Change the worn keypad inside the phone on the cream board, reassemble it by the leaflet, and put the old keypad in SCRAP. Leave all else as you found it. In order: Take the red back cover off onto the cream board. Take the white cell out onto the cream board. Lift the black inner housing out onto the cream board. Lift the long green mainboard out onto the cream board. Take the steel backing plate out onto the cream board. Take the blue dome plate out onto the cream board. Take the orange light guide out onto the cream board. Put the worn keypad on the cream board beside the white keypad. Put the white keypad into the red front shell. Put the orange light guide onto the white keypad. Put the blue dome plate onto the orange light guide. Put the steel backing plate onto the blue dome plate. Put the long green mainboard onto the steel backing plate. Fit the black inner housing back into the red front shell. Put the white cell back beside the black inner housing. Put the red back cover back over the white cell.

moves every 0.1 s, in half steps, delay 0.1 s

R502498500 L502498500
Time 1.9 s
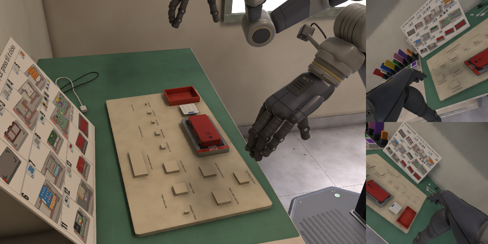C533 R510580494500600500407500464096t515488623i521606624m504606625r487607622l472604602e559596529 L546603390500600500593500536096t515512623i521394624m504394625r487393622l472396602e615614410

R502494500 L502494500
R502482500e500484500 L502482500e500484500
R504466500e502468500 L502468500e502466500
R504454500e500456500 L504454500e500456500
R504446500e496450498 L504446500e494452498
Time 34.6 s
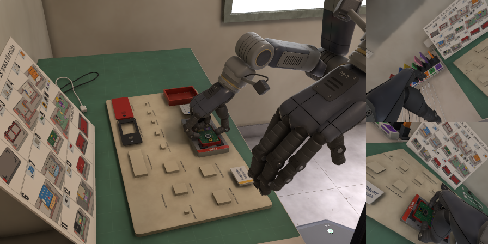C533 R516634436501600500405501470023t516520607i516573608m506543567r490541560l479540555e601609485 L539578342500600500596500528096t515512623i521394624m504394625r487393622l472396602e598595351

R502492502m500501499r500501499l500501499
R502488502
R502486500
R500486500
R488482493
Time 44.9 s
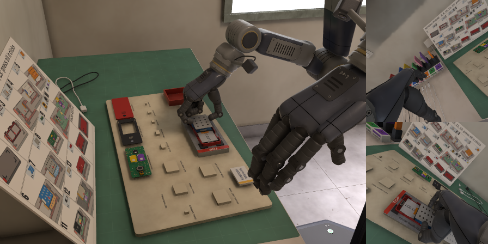C533 R513629444504600492404501471024t516520607i516574608m506544569r490541562l479540556e600609485 L539578342500600500596500528096t515512623i521394624m504394625r487393622l472396602e598595351

R509500406496500500500
R509502398494498500500
R509506398494498500500
R509512404494500502500
R508518420
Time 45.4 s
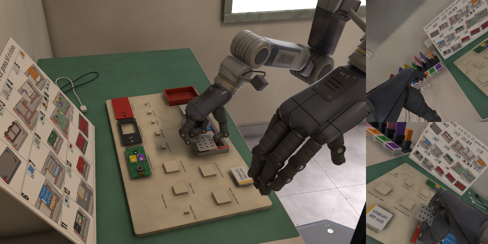C533 R515630417504599489404501470024t516520607i516574608m506544569r490541562l479540556e586608484 L539578342500600500596500528096t515512623i521394624m504394625r487393622l472396602e598595351

R508526450
R504526478
R502520494
R502512500m500500501r500500501
R502508502
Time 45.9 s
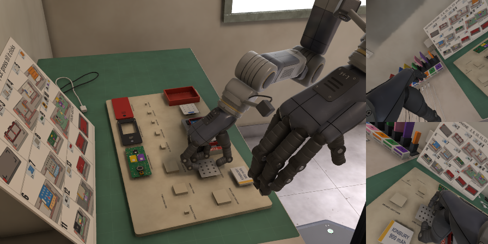C533 R515636407504599487404500471024t516520607i516574608m506544569r490541562l479540556e584607483 L539578342500600500596500528096t515512623i521394624m504394625r487393622l472396602e598595351

R502504502t500501500i500499500
Rt500501500i500499500m500500499r500500499
R502500502t499498500i500503500
Rt499496500i500504500
Rm500500501r500500501
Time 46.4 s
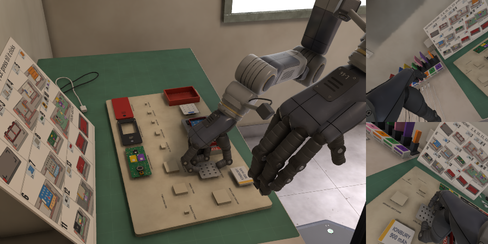C533 R516637407504599487404500471025t516519607i516575608m506544569r490540562l479539556e585607483 L539578342500600500596500528096t515512623i521394624m504394625r487393622l472396602e598595351

Rt500498500m500500503r500500502l500500502
Rm500500504
Rr500500502
Rm500500502r500500502l500500502
Rr500500502
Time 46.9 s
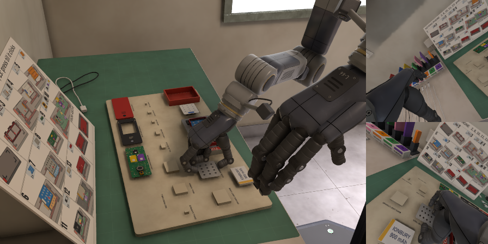C533 R516637407504599487404500471029t516516607i516577608m506544574r490540565l478539559e585607483 L539578342500600500596500528096t515512623i521394624m504394625r487393622l472396602e598595351

hold
R502496502
R502490502e488496503
R499480508
R498468522
R499464544
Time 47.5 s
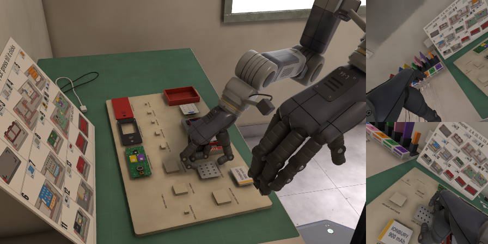C533 R515633409504599487404500471029t516516607i516577608m506544574r490540566l478539559e584607484 L539578342500600500596500528096t515512623i521394624m504394625r487393622l472396602e598595351

R497474574502500500500
R495484596504500498500
R493490604504500498500
R493496604506500500500
R493500598506500500500
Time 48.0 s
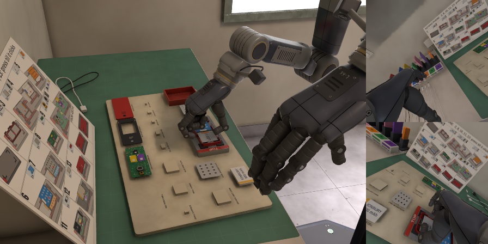C533 R514629434504599490404501471029t516516607i516577608m506544574r490540566l478539559e597609486 L539578342500600500596500528096t515512623i521394624m504394625r487393622l472396602e598595351

R496504582504500500500
R498512556
R500516532
R501510514
hold
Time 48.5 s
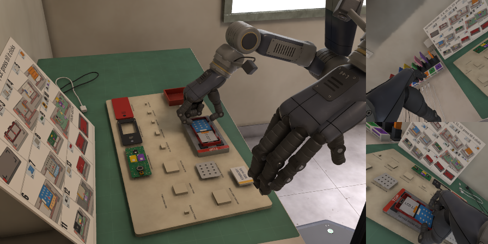C533 R513632447504600492404501471029t516516607i516577608m506544574r490540566l478539559e603609484 L539578342500600500596500528096t515512623i521394624m504394625r487393622l472396602e598595351

hold
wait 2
R500506500
R500514500
R502512500
R502508502
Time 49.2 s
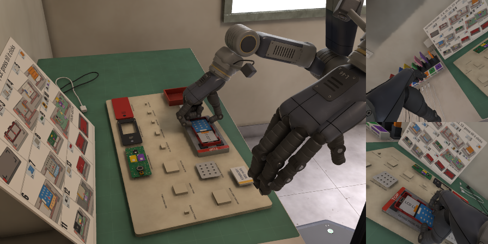C533 R513634447504600492404501471029t516516607i516577608m506544574r490540566l478539559e604609484 L539578342500600500596500528096t515512623i521394624m504394625r487393622l472396602e598595351

hold
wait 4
Rt501502500i500499500
Rt501503500i500497499m500500499r500500499l501500499
Rt501502500i500497500m500500501r500500501l501500500
Rt500501500i500498500m500499500r500500501
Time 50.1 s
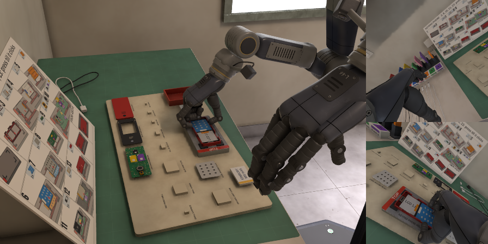C533 R513634447504600492404501471025t517519607i516574607m506544574r490540566l479539559e604609484 L539578342500600500596500528096t515512623i521394624m504394625r487393622l472396602e598595351

Rt500504499i500496499m500500498r500500498l500500499
Rt500500499i500499500m501500500r500499500l500500501
Rt500502499i500497499m500500499r500500499l500500499
Rt500503499i501496499m500500497r500500497l500500497
Rr500500497l500500497
Rm500500497r500500497l501500497
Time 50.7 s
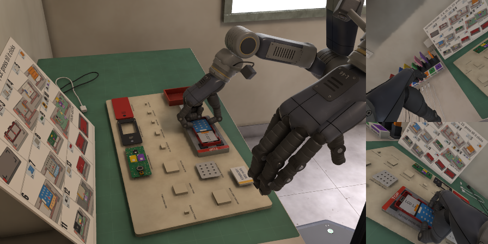C533 R513634447504600492404501471024t517520606i517574607m506544570r490540563l479539557e604609484 L539578342500600500596500528096t515512623i521394624m504394625r487393622l472396602e598595351

Ri500496499m500500497r500500497l501501498
Rm500500497l500501498
R502498500i500497499m500500497r500501498l500501498
Rt500502499m500501498
R502496500t500501500m500501500r500502499
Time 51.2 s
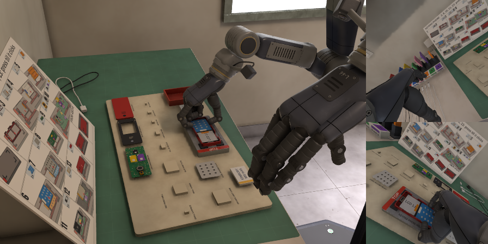C533 R513634447504600492404501471024t517520606i516574607m506544566r490541559l479541554e604609484 L539578342500600500596500528096t515512623i521394624m504394625r487393622l472396602e598595351

Ri501498500m500500501r500501500l500500501
Rm500499502r499500501
R502496500
Rt500502499i500497499m500500502r500500502l500499501
R502496502
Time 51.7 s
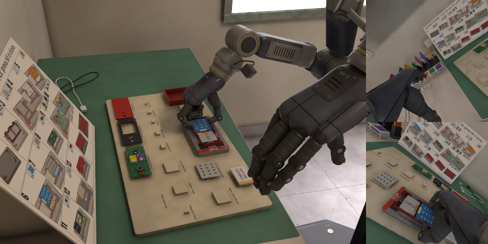C533 R513634447504600492404501471024t516520607i517574608m506543568r490541560l478540555e604609484 L539578342500600500596500528096t515512623i521394624m504394625r487393622l472396602e598595351

R502496502l501499501
R500496502m500500501r500500501
R500494500
R502492500
R502490500
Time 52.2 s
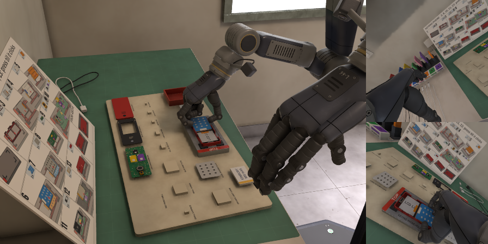C533 R513632447504600492404501471024t517520607i517574608m506544570r490541562l479539556e603609484 L539578342500600500596500528096t515512623i521394624m504394625r487393622l472396602e598595351

R500490500
R495486490
R488482473
R478488448
R465496425498500500500
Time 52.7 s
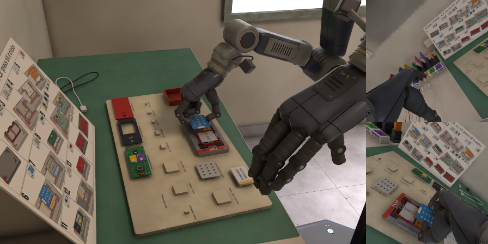C533 R510629441504600492404501471024t517520607i517574608m506544570r490541562l479539556e596609486 L539578342500600500596500528096t515512623i521394624m504394625r487393622l472396602e598595351

R458502411496500500500
R455502405494500500500
R457506407494500502500
R460512413494500502500
R473520436e449480484
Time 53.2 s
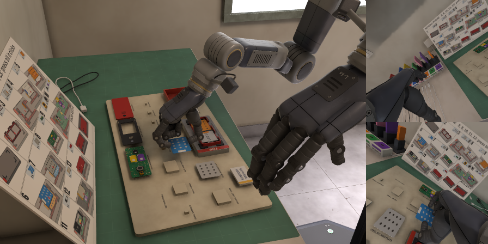C533 R497631416505599488404501471024t517520607i517574608m506544570r490541562l479539556e573604483 L539578342500600500596500528096t515512623i521394624m504394625r487393622l472396602e598595351

R485528463
R493526485
R498518498498500502500
R502510502
R502508502t500501500l500500501
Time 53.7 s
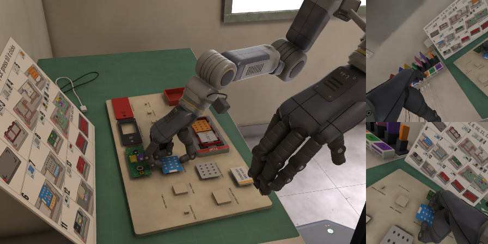C533 R495637411504599487404500471024t517520607i517574608m506544570r490541562l479539556e570603482 L539578342500600500596500528096t515512623i521394624m504394625r487393622l472396602e598595351

Ri500499500
Rt500499500i500502500l501500500
Rt499497500i500504500l500500499
Rt499496500i499504500
Rm500500502r500500502l500500501
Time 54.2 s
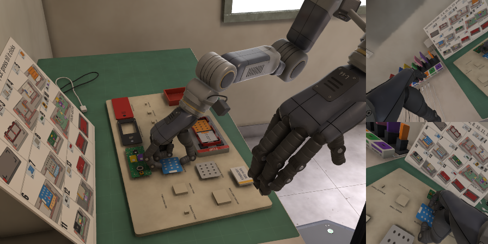C533 R495637411504599487404500471027t516517607i516576607m506544570r490541562l479539556e571603482 L539578342500600500596500528096t515512623i521394624m504394625r487393622l472396602e598595351

Rt500499500m500500503
Rm500500503l500500502
Rm500500502r500500502l500500502
Rm500500502
Rr500499501l500500502
Rr500499501
R502494502
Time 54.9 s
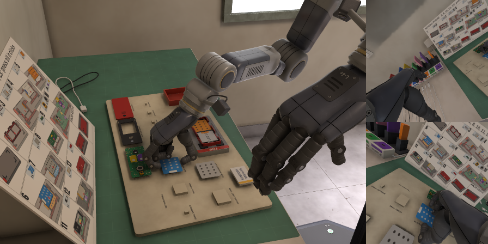C533 R495637411504599487404500471029t516516607i516577607m506544574r490540566l478539559e571603482 L539578342500600500596500528096t515512623i521394624m504394625r487393622l472396602e598595351

R502486502
R505474510
R512464523
R526468550502500500500
R539478575
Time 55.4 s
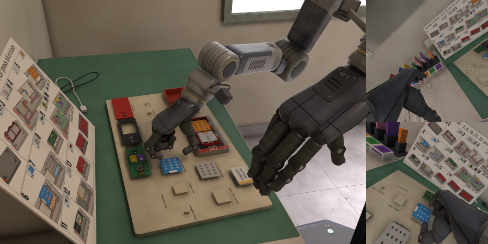C533 R498631416504599488404500471029t516516607i516577607m506544574r490540566l478539560e574604484 L539578342500600501596500528096t515512623i521394624m504394625r487393622l472396602e598595351

R546488592504500500500
R547492598506500498500
R545496594506500498500
R542500589
R535510571504500500500
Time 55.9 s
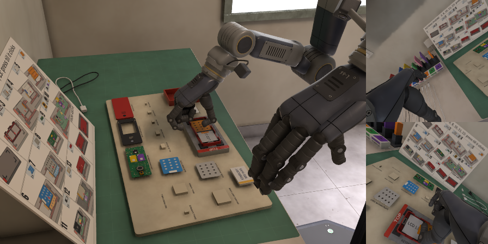C533 R510629441504600491404501471029t516516607i516577607m506544574r490540566l478539560e596609486 L539578342500600501596500528096t515512623i521394624m504394625r487393622l472396602e598595351

R523518546
R512514523
R505506508502500498500
hold
hold
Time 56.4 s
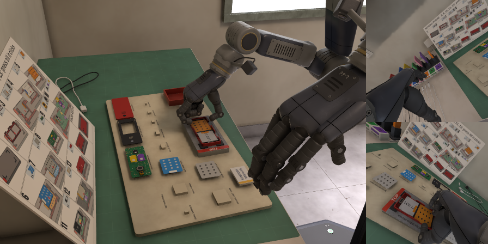C533 R513632447504600493404502471029t516516607i516577607m506544574r490540566l478539560e603609485 L539578342500600500596500528096t515512623i521394624m504394625r487393622l472396602e598595351

hold
R502506502
R502514502
R502514500
R502508500
hold
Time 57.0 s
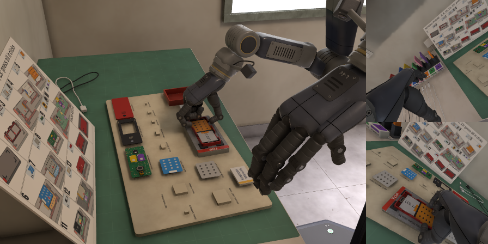C533 R513634447504600493404502471029t516516607i516577607m506544574r490540566l478539560e604609484 L539578342500600500596500528096t515512623i521394624m504394625r487393622l472396602e598595351

hold
hold
hold
hold
R500500502
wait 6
Rt500502500i500499500
Rt500503499i500497499m500500498r500500499l501500499
Rt500502500i500497500m499500500r499500500l501500500
Rm500499500
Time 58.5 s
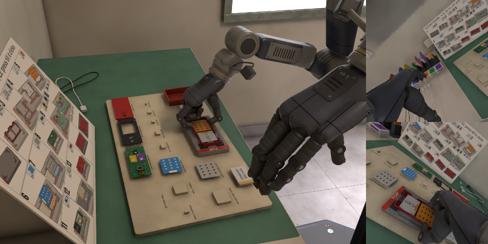C533 R513635447504600493404502471025t516519606i516574607m506544573r490540566l479539559e604609484 L539578342500600500596500528096t515512623i521394624m504394625r487393622l472396602e598595351

Rt501504500i501497500m500500498r500500498l500500498
Rt501500500i500499500m501500500r501500500l500499500
Rt500503499i500497499m500500499r500500499l500500499
Rt500503499i500496499m500500497r500500497l500500498
Rt500504499l501500497
Rm500500497r500500497l501501497
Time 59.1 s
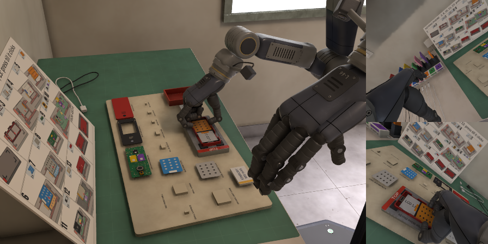C533 R513635447504600493404502471024t516519607i516573607m506543570r490540562l479539557e604609484 L539578342500600500596500528096t515512623i521394624m504394625r487393622l472396602e598595351

Rm500500497r500500497l501501498
Rt500503499m500500497l500501498
R502498500t500502499i500497499r500501498
Rm500501499
R502496500i500498499r500501500
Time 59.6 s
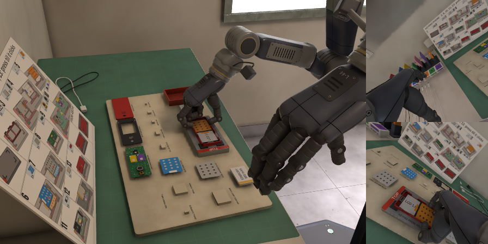C533 R513634447504600493404502471024t516520607i516574608m506544567r490541559l479540554e604609484 L539578342500600500596500528096t515512623i521394624m504394625r487393622l472396602e598595351

Rt500501500m500500501l500500501
R502496500m500500502r500500501
Rr500500502
R502496500i500498500l501500501
Rm500500501
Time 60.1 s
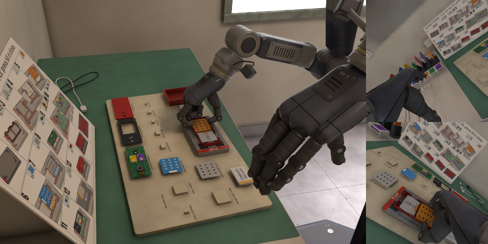C533 R513634447504600493404502471024t516520607i516574607m506544568r490541561l479540555e604609484 L539578342500600500596500528096t515512623i521394624m504394625r487393622l472396602e598595351

R502496502
R502494502
R502492502
R502490500
R500488500
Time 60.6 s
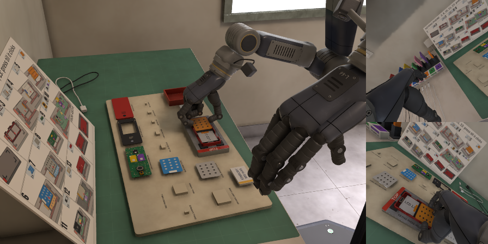C533 R513632447504600493404502471024t516520607i516574608m506544569r490541561l479540555e603609485 L539578342500600500596500528096t515512623i521394624m504394625r487393622l472396602e598595351

R503486492
R506484476
R509484453
R511490427498500500500
R515498409496500500500
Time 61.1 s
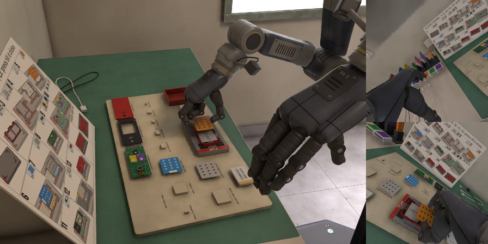C533 R514629437504600492404502471024t516520607i516574608m506544569r490541561l479540555e598609486 L539578342500600500596500528096t515512623i521394624m504394625r487393622l472396602e598595351

R517502403
R517502399496500502500
R517502399
R517502399496498500500e431486485
R517502399494498500500e428482475
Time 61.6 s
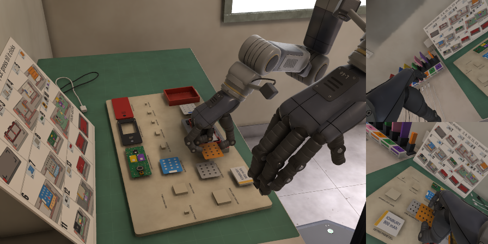C533 R518630409504599490404501471024t516520607i516574608m506544569r490541561l479540555e583607484 L539578342500600500596500528096t515512623i521394624m504394625r487393622l472396602e598595351

R515506403
R515510409
R513518429m500500501l500499501
R509526459498500500500
R505526482
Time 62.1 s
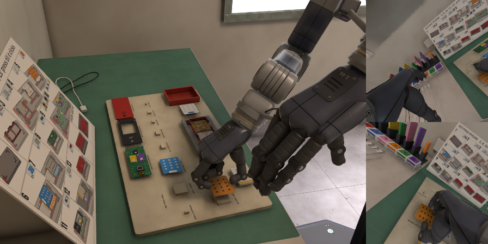C533 R521634388504599488404501470024t516520607i516574608m506544570r490541562l479539556e571602474 L539578341500600500596500528096t515512623i521394624m504394625r487393622l472396602e598595351

R502518496
R502510502
R502506504498500500500
R502504502i500499500
Rt500499500i500501500
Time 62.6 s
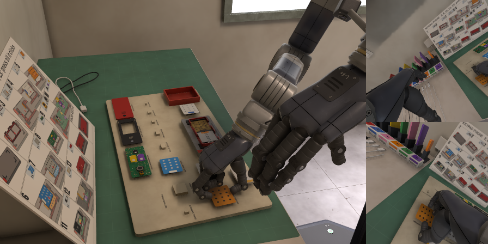C533 R521637387504599487404500470023t516520607i517573608m506544570r490541562l479539556e572603475 L539578342500600500596500528096t515512623i521394624m504394625r487393622l472396602e598595351

Rt500498500i500502500
Rt499497500i499504500
Rt500497500m500500502r500500502l500500501
Rm500500503l500500502
Ri500501500
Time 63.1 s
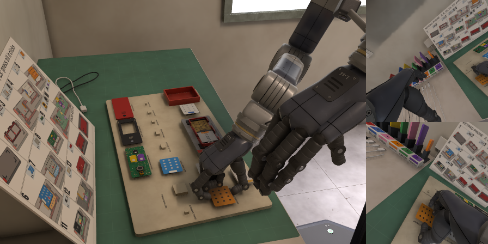C533 R521637387504599487404500470029t516516607i516577608m506544572r491541563l479539557e572603475 L539578342500600500596500528096t515512623i521394624m504394625r487393622l472396602e598595351

Rm500500502r500500502l500500502
hold
Rr500500502
hold
R502496502
R502488502
R499478508t500502500i500498500
R496466522m500500499r500500499l501500499
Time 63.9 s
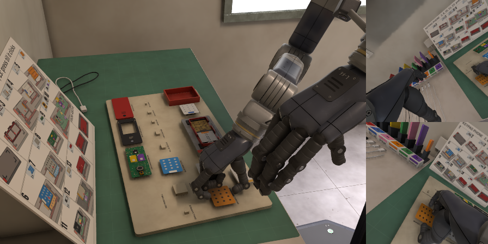C533 R521636387504599487404500470029t516516607i516577608m506544574r491541566l478539559e571603475 L539578342500600500596500528096t515512623i521394624m504394625r487393622l472396602e598595351

R495468546m500499500r500499500l501500500
R491476574502500500500m500500501
R487486593m500500501l500500501
R487492601504502500500
R487496603
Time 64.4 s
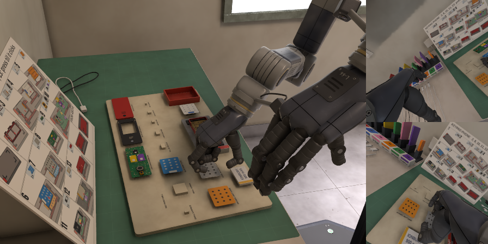C533 R519630405504599488404500471026t516518607i516575608m506544574r491540566l479539559e582607483 L539578342500600501596500528096t515512623i521394624m504394625r487393622l472396602e598595351

R487496603504502500500
R487496601504500500500
R487496601504500500500
R487498599504502500500
R487502593504500500500
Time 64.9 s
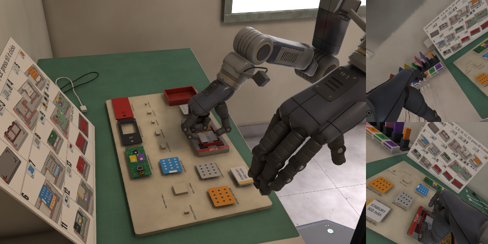C533 R515629433504599491404501472026t516518607i516575608m506544574r491540566l479539560e598609486 L539578342500600501596500528096t515512623i521394624m504394625r487393622l472396602e598595351

R491508576
R494516552
R496516528
R499508510
hold
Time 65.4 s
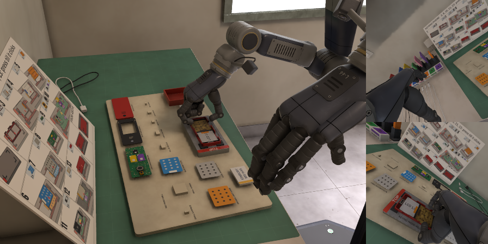C533 R513632447504600492404501471026t516518607i516575608m506544574r491540566l479539560e603609484 L539578342500600500596500528096t515512623i521394624m504394625r487393622l472396602e598595351

hold
hold
hold
R502508502500502500500
R502518502
R502516500
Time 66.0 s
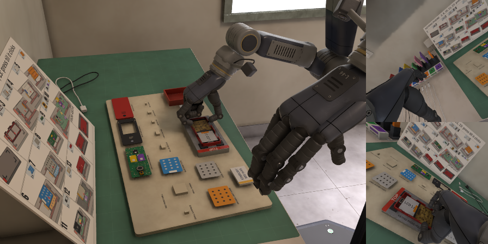C533 R513634447504600492404501472026t516518607i516575608m506544574r491540566l479539560e604609484 L539578342500600500596500528096t515512623i521394624m504394625r487393622l472396602e598595351

R502510500
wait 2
Rt500504499i500496500
Rt500502500i500498500
Rt500504499i500496499m500500498r499501498l500500498
Rt501505499i501495499m500500497r500500497
Rm500500497r500500497l501500497
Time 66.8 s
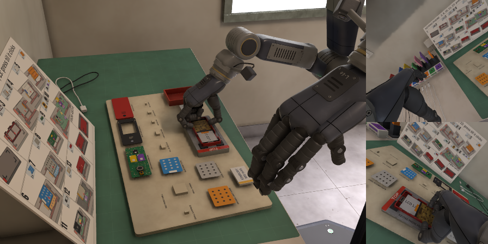C533 R513635447503600492404501472024t516520606i516574607m506544573r490540565l479539559e605609484 L539578342500600500596500528096t515512623i521394624m504394625r487393622l472396602e598595351

Rm500500497r500500497
Rt500505499m500500497r500500497l501501497
Rm500500497r500500497
Rm500500497r500500497l500500498
Rm500500497r500500497l500500498
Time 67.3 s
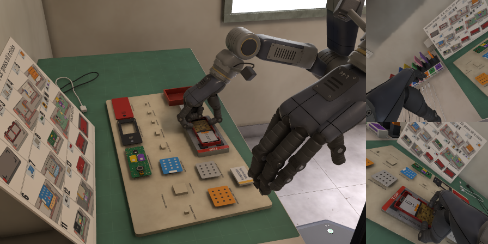C533 R513635447503600492404501472024t517520607i517574607m506544568r490540560l479540555e605609484 L539578342500600500596500528096t515512623i521394624m504394625r487393622l472396602e598595351

R502500500
R502496500m500500497r500501498l500501498
R502494500
R502490500t500506498i501494498m500501498
R502488500r499501499l500501499
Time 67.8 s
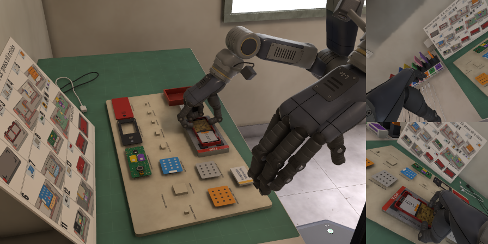C533 R513634447504600492404501472024t517520607i517574608m506544564r491541557l479541552e604609484 L539578342500600500596500528096t515512623i521394624m504394625r487393622l472396602e598595351

R502484504
R497478514
R492476527m500500499r500502499
R486484551496500498500
R479492575492500497500
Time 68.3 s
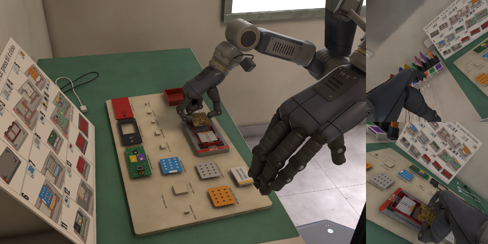C533 R512629451504600492404501472024t517520606i517574608m506545563r490542556l478542551e602609485 L539578342500600500596500528096t515512623i521394624m504394625r487393622l472396602e598595351

R475498590490500497500
R473500594490500499500
R473502596488500499500
R473504594488500497500e466494528
R476506588490500497500e466494532
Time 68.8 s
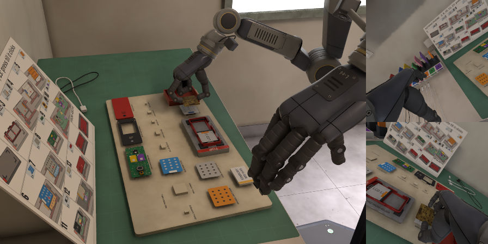C533 R504629476506598482404500472024t517520606i517574608m506545562r490543556l478542551e595609488 L539578342500600500596500528096t515512623i521394624m504394625r487393622l472396602e598595351

R478510579494502500500
R484516555496500500500
R492518531
R497518514
R502516504t500505499i500495499
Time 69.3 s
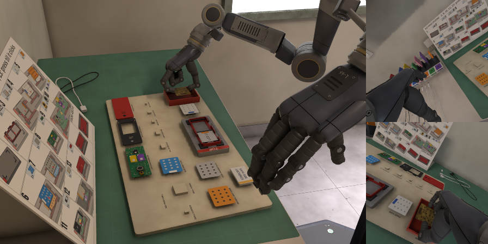C533 R500633491507597477404500472024t517520606i517574608m506545562r490543556l478542551e591608492 L539578342500600500596500528096t515512623i521394624m504394625r487393622l472396602e598595351

R502510500t500502500i500498500
Rt500499500i500501500
Rt499498500i500502500
Rt498497500i500504499
Ri500503500
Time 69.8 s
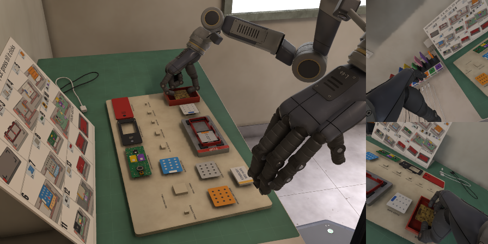C533 R500635491507597477404500472026t516519606i517575608m506545562r490543556l478542551e591608492 L539578342500600500596500528096t515512623i521394624m504394625r487393622l472396602e598595351

Rt499498500
Rt501498500
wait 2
R502492500t501499500
R504486498t501498500
R505478488502500500500t500499500m500499504r500499502l500499501
